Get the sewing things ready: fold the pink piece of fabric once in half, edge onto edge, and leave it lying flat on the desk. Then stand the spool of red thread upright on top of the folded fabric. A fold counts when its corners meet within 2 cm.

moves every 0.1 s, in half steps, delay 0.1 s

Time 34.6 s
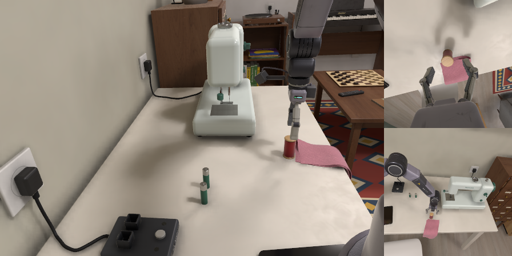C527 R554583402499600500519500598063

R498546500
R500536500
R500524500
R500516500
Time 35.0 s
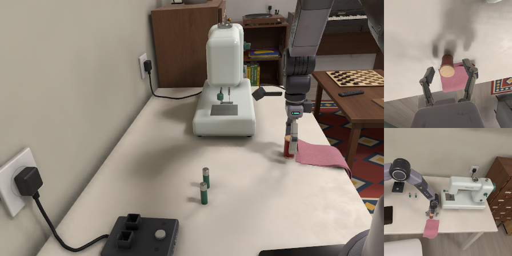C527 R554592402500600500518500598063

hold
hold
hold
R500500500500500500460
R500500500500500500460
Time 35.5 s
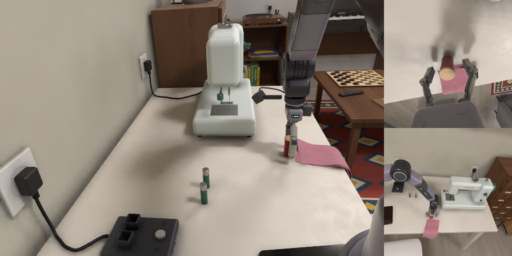C527 R554593402500600500518500598063

R500500500500500500460
R500500500500500500460
R500500500500500500460
R500500500500500500460
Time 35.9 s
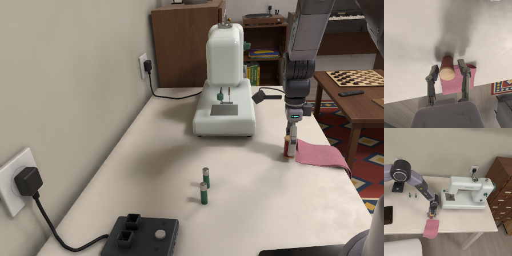C527 R554593402500600500518500598039

R500500500500500500465
hold
hold
hold
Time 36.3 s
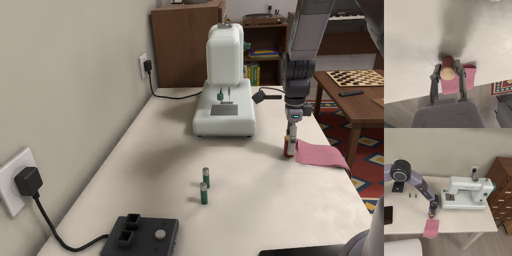C527 R554593402500600500518500598028

R497488494
R492466487
R484460468
R478474441
R472488424
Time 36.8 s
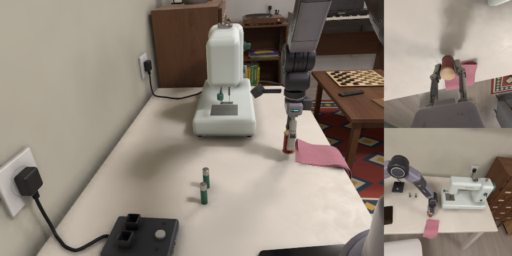C527 R552588398500600500518500598028

R469498416
R473510430
R482526452
R490532475
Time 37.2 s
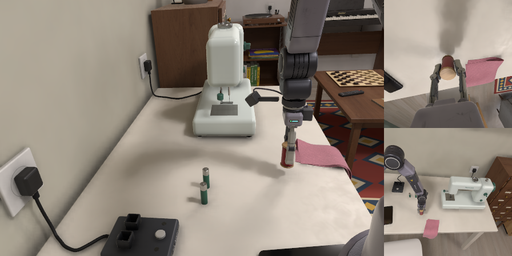C527 R546587382500600500518500598028

R496526490
R500516500
R500510502
hold
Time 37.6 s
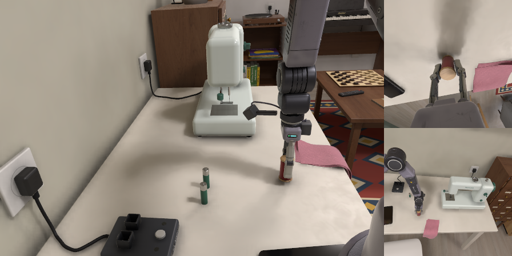C527 R545592379500600500518500598028

hold
hold
R500498500500498502517
R500498500500498502530
R500496500
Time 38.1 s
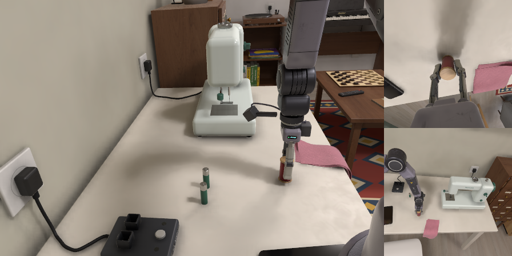C527 R545593379500600500518500598029

R500494500
R500478500
R502458500500500500507
R505434505
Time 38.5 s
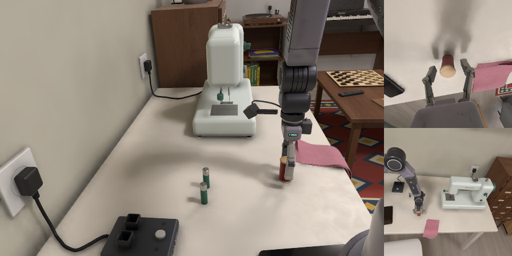C527 R545590379499600500517500598058

R513422514500500500494
R535448540
R558486567500500500493
R566508578
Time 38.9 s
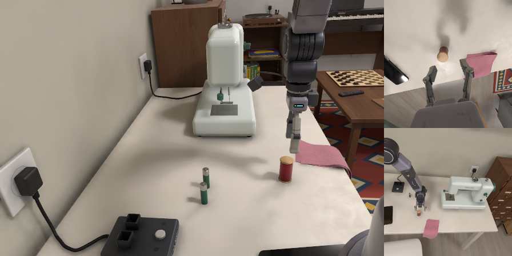C527 R550577385499600500517500598051

R566518576500500500497
R553536562
R538552546
R526560530
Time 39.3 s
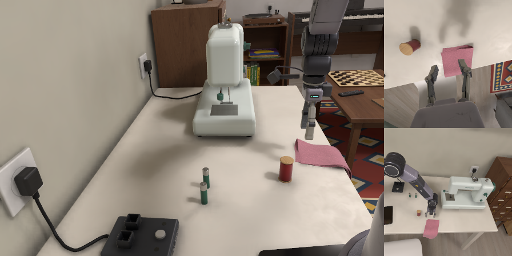C527 R562581399499600500517500598046

R515558518
R508540509
R505520505
hold
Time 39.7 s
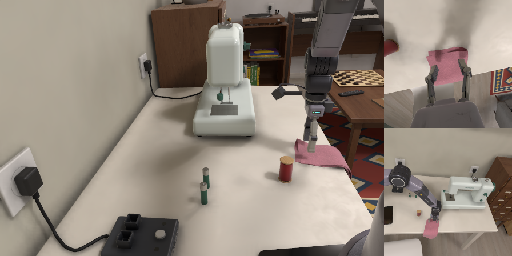C527 R566593403499600500517500598046

hold
hold
R498502500
R498508500
R500510500
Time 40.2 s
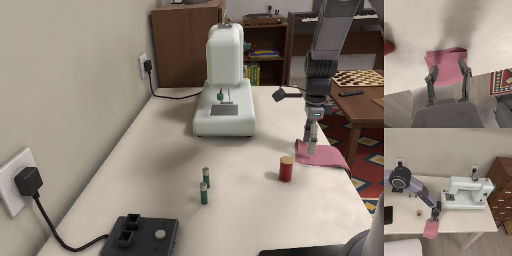C527 R566594404499600500517500598046

R500512500
R500512500
R500512500
R500510500
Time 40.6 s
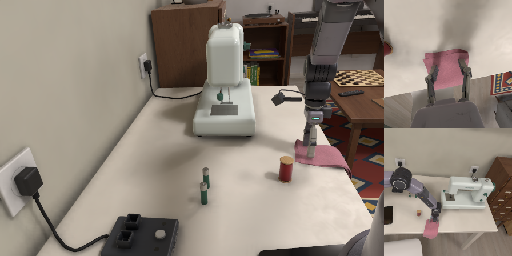C527 R566596404499600500517500598046

R500510500
R500512500
R500500500
hold
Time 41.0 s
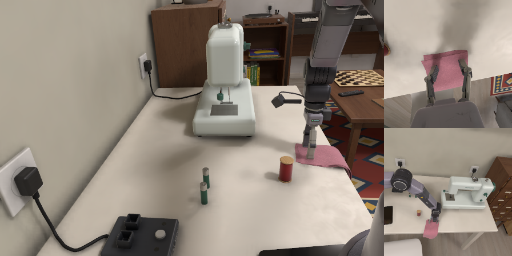C527 R566597404499600500517500598046

hold
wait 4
R500502500
R492502499
R484502501
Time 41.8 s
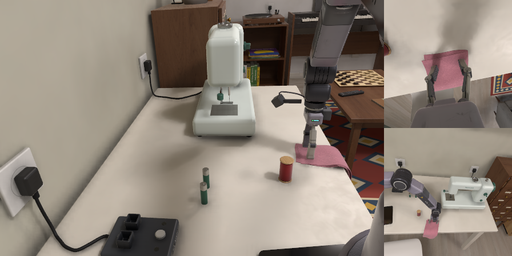C527 R566597404499600500517500598046

R474502501
R466502502
R462502503
R464502500
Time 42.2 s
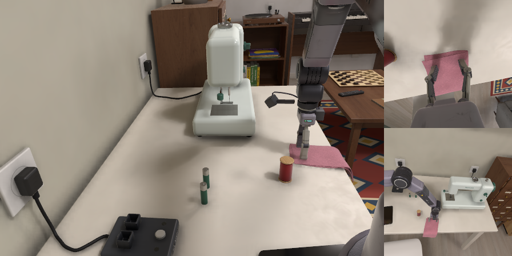C527 R561597404499600500517500598046

R478502500
hold
hold
hold
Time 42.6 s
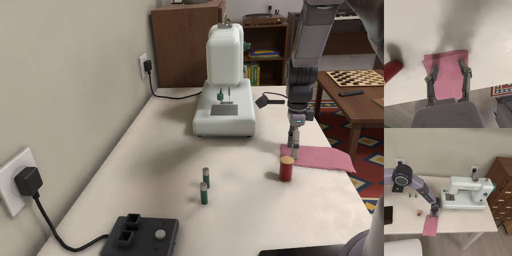C527 R556597404499600500517500598046

hold
R486502500
R470502501
R456502502
R446502503
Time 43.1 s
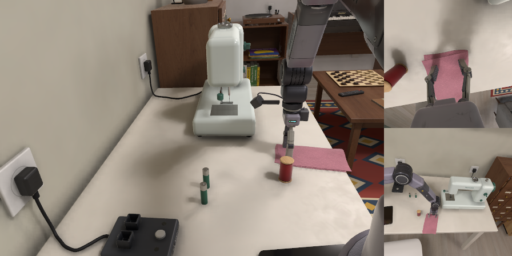C527 R552597405499600500517500598046

R440502502
R440502502
R452502502
R466502502
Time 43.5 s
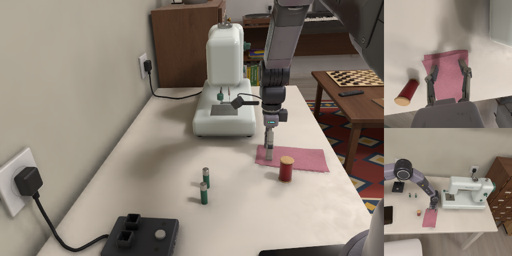C527 R539597406499600500517500598046

R480502501
R490500500
R498494498
R500484500
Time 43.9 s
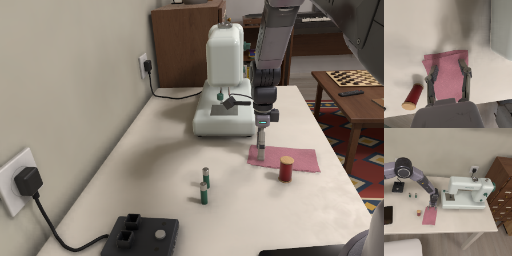C527 R536597406499600500517500598046

R500468500500500498500
R500458500
R500470500
hold
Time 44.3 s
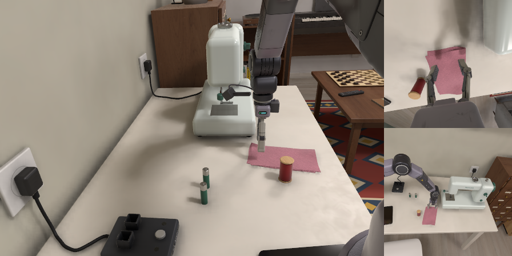C527 R536590406500600500517500599046

hold
hold
R508466476500502502507
R516434453500502502512
R522440431
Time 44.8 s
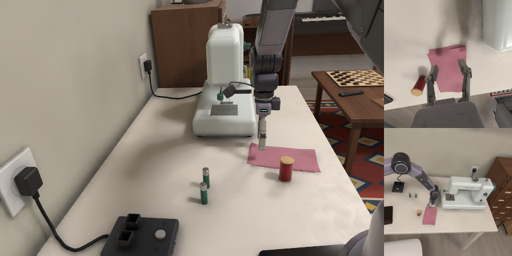C527 R537587404500600500518500598046

R528464416500500500511
R531488409
R528508414
R517540446
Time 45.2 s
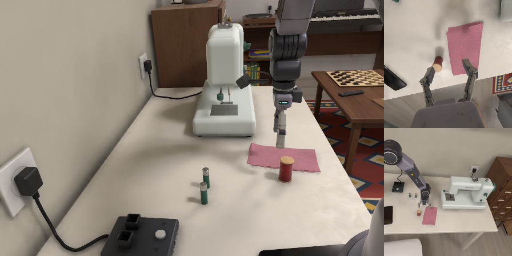C527 R543579384499600501518499598062

R508564478
R501562496
R500544500
R500528500
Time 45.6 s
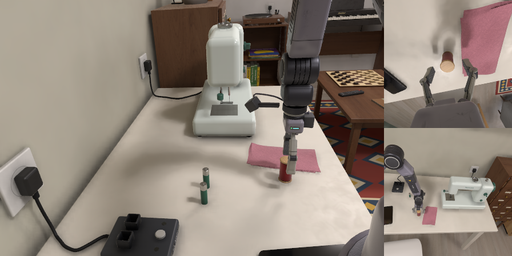C527 R545590379499600500518500598062

R500516502
hold
hold
R500500500
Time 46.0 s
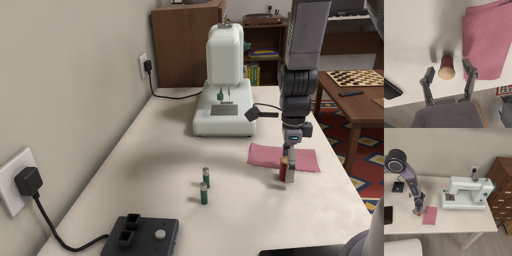C527 R545593379499600500518500598062

hold
R500500500500500500460
R500500500500500500460
R500500500500500500460
R500500500500500500460
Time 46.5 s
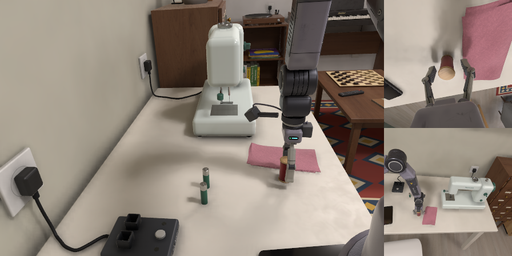C527 R545593379499600500518500598052

R500500500500500500460
R500500500500500500461
hold
hold
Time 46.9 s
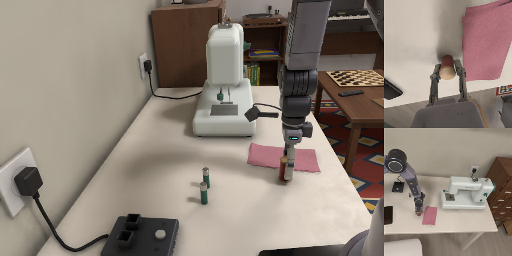C527 R545593379499600500518500598028

R500496500
R501476504
R502458514
R507462539
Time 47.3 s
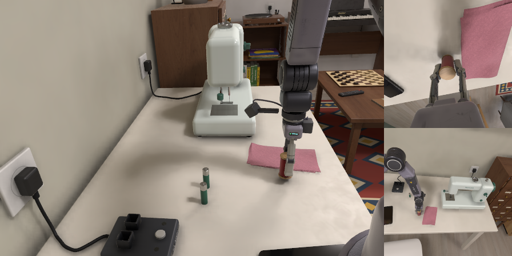C527 R545590380499600500518500598028

R511476563
R513490577
R515502576
R512520557
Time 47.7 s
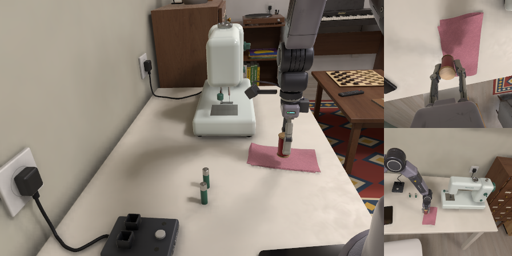C527 R548586394499600500518500598028

R506532533
R502528514
R501520504
R500512500
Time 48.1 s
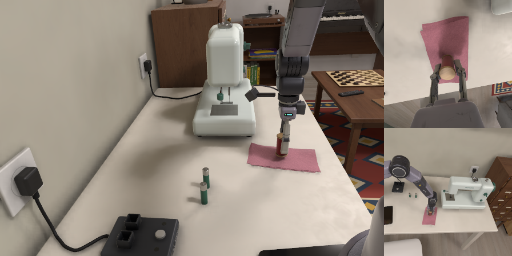C527 R549591400499600500518500598028

R500506500
hold
hold
hold
R500500500500500500517
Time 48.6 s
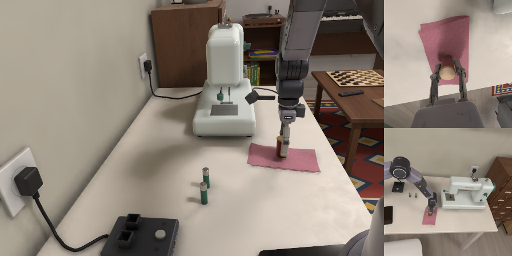C527 R549593400499600500518500598028

R500498500
hold
hold
hold
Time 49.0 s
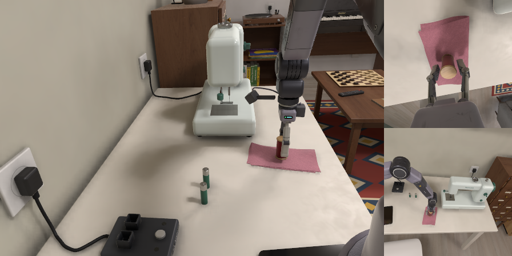C527 R549592400499600500518500598044

hold
R500500500500500500515
R500498500
R500486500
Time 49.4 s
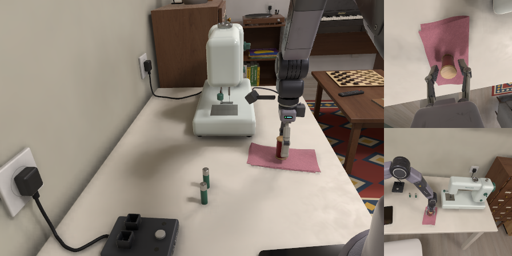C527 R549592400499600500518500598048

R500468500
R500448500
R500430500
R499418494
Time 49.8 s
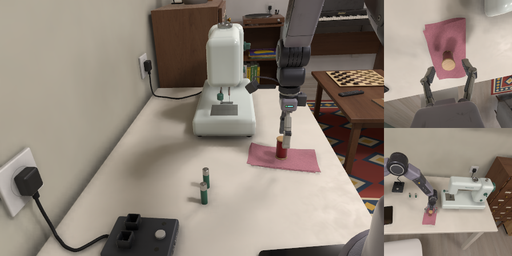C527 R549584400499600501518500598060

R498412488
R497424484
R497446484
R498470486
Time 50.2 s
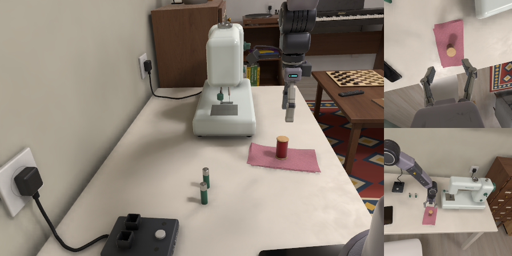C527 R549566398499600501518499598060

R499488494
hold
hold
hold
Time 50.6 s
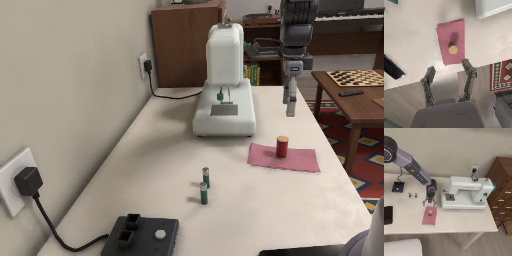C527 R548564396499600500518500598060

hold
hold
hold
hold
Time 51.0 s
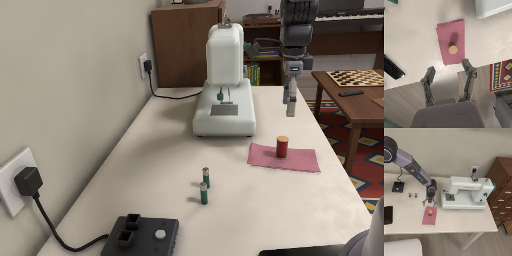C527 R548564397499600500518500598060

hold
hold
hold
hold
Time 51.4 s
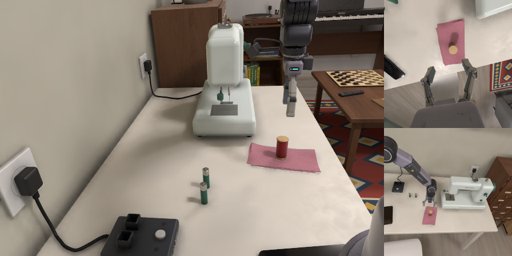C527 R548564397499600500518500598060

done
